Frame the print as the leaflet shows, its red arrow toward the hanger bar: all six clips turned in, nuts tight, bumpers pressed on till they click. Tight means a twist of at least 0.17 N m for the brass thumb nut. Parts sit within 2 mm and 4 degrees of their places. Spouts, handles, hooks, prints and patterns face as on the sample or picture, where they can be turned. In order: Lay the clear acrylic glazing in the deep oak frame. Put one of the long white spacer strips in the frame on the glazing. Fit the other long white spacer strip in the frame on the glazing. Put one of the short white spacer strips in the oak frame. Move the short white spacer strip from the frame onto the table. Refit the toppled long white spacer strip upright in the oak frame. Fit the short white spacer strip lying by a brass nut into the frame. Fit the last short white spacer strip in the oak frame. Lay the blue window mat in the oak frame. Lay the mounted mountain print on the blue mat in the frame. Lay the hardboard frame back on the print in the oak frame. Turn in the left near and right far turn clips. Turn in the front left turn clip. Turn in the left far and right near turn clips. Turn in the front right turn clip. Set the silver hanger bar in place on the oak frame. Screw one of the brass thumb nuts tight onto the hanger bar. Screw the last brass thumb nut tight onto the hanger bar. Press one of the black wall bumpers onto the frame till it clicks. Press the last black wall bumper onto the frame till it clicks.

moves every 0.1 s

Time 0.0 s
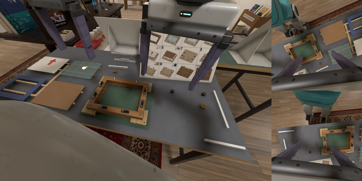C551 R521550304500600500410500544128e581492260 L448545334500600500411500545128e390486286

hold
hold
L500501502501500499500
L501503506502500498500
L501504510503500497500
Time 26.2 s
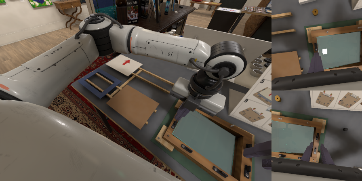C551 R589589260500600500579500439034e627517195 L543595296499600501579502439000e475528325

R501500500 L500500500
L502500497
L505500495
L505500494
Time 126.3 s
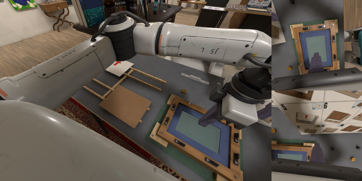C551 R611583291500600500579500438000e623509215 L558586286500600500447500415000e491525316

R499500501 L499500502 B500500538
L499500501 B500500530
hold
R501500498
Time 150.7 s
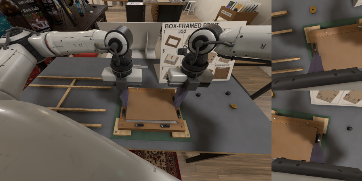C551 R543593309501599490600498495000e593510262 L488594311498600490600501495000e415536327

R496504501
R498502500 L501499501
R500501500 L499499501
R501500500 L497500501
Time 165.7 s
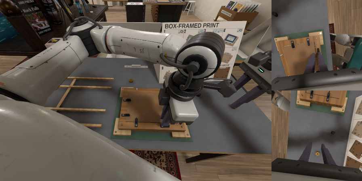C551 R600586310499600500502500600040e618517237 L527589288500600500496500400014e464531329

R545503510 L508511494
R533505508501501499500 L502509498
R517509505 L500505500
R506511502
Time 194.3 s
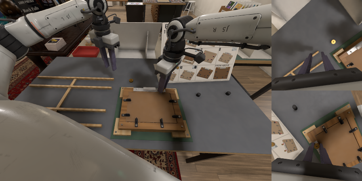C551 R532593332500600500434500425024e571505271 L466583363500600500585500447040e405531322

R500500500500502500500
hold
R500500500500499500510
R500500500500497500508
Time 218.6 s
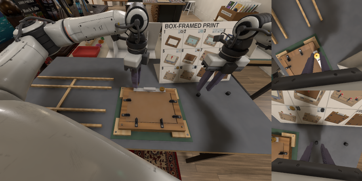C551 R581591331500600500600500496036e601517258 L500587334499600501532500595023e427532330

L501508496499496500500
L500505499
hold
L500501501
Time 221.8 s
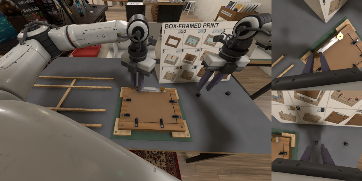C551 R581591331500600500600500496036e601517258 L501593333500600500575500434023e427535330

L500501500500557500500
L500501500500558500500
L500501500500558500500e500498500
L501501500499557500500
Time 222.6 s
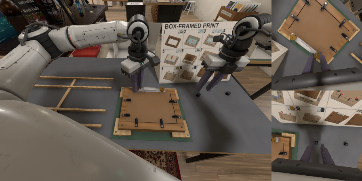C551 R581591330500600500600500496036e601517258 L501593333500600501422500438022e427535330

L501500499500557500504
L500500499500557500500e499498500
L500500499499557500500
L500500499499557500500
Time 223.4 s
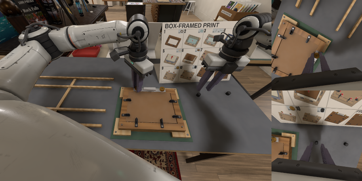C551 R581591330500600500600500496036e601517258 L501593333500600501453500588022e427536330

L500500499500533500500
hold
hold
hold
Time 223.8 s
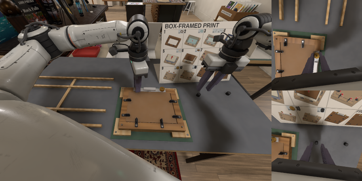C551 R581591330500600500600500496036e601517258 L501593333500600501480499598022e427535330

L500500499500497500510
L500500499500490500500
L500500499500471500500
L500500499500452500500
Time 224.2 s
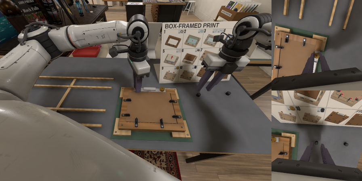C551 R581591330500600500600500496036e601517258 L501593333500600500461500592030e427535330

L500500500500443500500
L500500501500441500500
L500500501500442500500
L500500500500442500500e499497500
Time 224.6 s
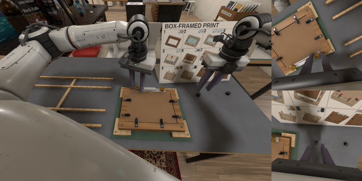C551 R581591330500600500600500496036e601517258 L501593333500600500404500528032e427536330

L500500500500442500500
L500500500500442500500
L500500500500442500500
L500500500500442500500
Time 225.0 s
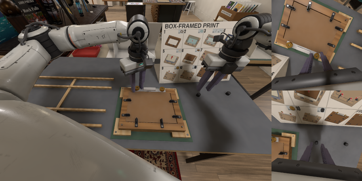C551 R581591330500600500600500496036e601517258 L501593333500600500418500443032e427535330

L500500500500442500500
L500500500500442500500
L500500500500442500500e499497500
L500500500500442500500
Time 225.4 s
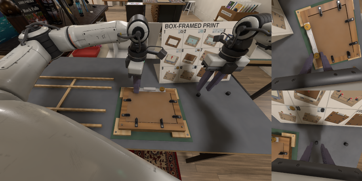C551 R581591330500600500600500496036e601517258 L501593333500600500492500400032e427535330

L500500500500442500500
L500500500500442500500
L500500501500442500500
L500500500500442500500
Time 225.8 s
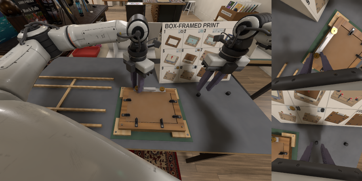C551 R581591330500600500600500496036e601517258 L501593333500600500572500431032e427535330

L500500500500442501500
L500500500500442501500
L500500500500442500500e500496500
L500500500500442500500
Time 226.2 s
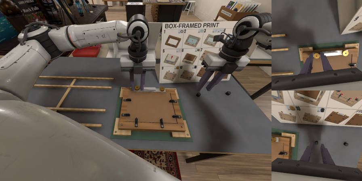C551 R581591330500600500600500496036e601517258 L501593333500600500599500513032e427534330

L500500500500442500500
L500500500500442501485
L500500500500442501500
L500500500500447500500
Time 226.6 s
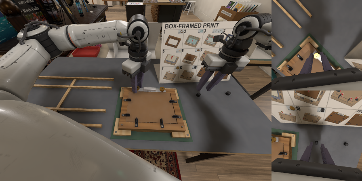C551 R581591330500600500600500496036e601517258 L501593333500600500552500585026e427534330

L500500500500470500500
L500500500500498500500
L500500500500527500500
L500500500500548500494
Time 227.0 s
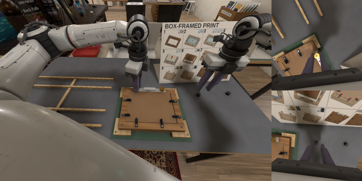C551 R581591330500600500600500496036e601517258 L501593333500600500545500589022e427535330

L500500500500556500500e499499500
L500500500500558500500
L500500500500558500500
L500500500500558500500
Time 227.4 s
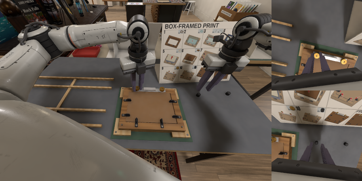C551 R581591331500600500600500496036e601517258 L501593333500600500597500523022e427535330

L500500500500558500500
L500500500500558500500e499498500
L500500500500558500500
L500500500500558500500
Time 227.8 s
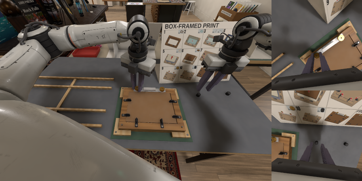C551 R581591330500600500600500496036e601517258 L501593333500600500579501439022e427535330

L500500500500558500500
L501500500499558500500
L501500500499558500500
L501500500500558499500
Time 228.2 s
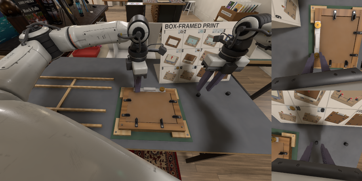C551 R581591330500600500600500496036e601517258 L501593333499600500502500400022e427535330

L501500500500559499500e499497500
L501500500499559499500
L501500499499558500500
L500500499500558500500
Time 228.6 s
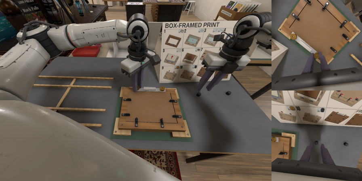C551 R581591330500600500600500496036e601517258 L501592333500600500424500435022e427534330

L500500499500558500500
L500500499500558500500
L500500499500558500500
L500500499500558500500e500497500
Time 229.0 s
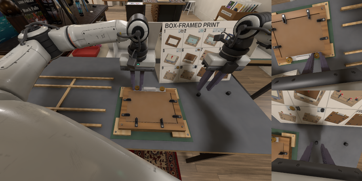C551 R581591330500600500600500496036e601517258 L501592333500600501402500519022e427535330

L500500499499558500500
L500500499499558500500
L500500499500558500500
L500500499500554500500
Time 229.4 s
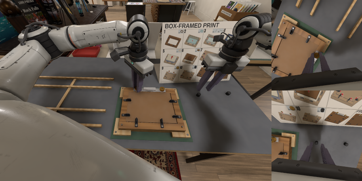C551 R581591330500600500600500496036e601517258 L501593333500600500452500588022e427535330

L500500499500534500500
hold
L500500500500502500500
hold
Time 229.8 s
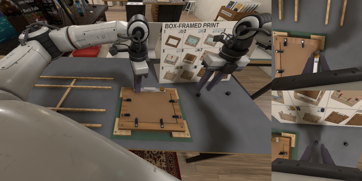C551 R581591330500600500600500496036e601517258 L501593333500600500481500598022e427535330

hold
L500500500500497500510
L500500500500490500500
L500500500500471500500
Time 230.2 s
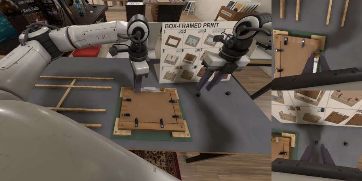C551 R581591330500600500600500496036e601517258 L501593333500600500474500597032e427535330

L500500500500452500500
L500500500500444500500e499497500
L500500500500442500500
L500500500500442500500
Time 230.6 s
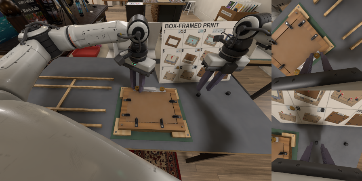C551 R581591330500600500600500496036e601517258 L501593333500600500413500549032e427535330

L500500500500442500500
L500500500500442500500
L500500500500442500500
L500500500500442500500
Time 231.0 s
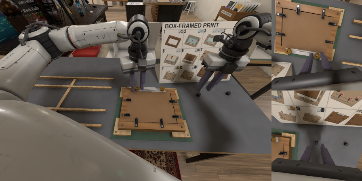C551 R581591330500600500600500496036e601517258 L501593333500600500407500463032e427535330

L500500500500442500500e499497500
L500500500500442500500
L500500500500442500500
L500500500500442500500
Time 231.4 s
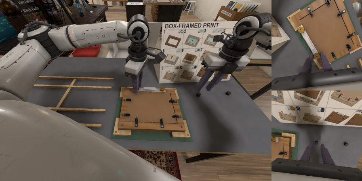C551 R581591331500600500600500496036e601517258 L501593333500600500470500405032e427535330

L500500500500442500500
L500500500500442500500
L500500500500442500500
L500500500500442500500e500497500
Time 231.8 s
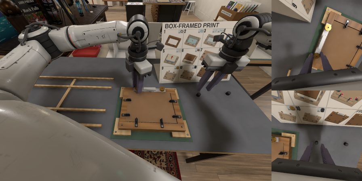C551 R581591330500600500600500496036e601517258 L501593333500600500555500417032e427535330

L500500500500442500500
L500500500500442500500
L500500500500442501500
L500500500500442501500
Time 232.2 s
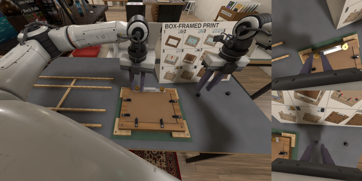C551 R581591330500600500600500496036e601517258 L501593333500600500600500490032e427535330

L500500500500442500500
L499500500500442500500
L500500500500442500485e499496500
L500500500500442501500
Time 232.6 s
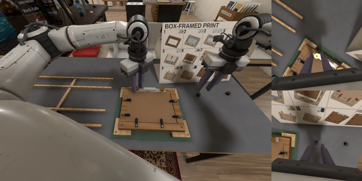C551 R581591330500600500600500496036e601517258 L501593333500600500570500571032e426535330

L500499500500446501500
L500500500500469500500
L500500500500498500500
L500501500500527500500
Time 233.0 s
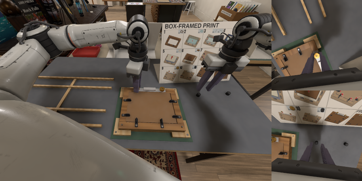C551 R581591330500600500600500496036e601517258 L501593333500600500531500595023e427534330

L500501500500548500500
L500501500500557500493
L500501500500558500500
L500501500500558500500
